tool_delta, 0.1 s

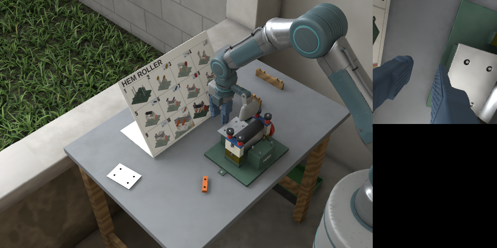R 99 1095 1092, 0 100 1, 70 0 -72, 30. Base. Camera 1189, -2 72 70, 100 3 0

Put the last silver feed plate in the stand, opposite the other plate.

R500495495500500500500 B500500500
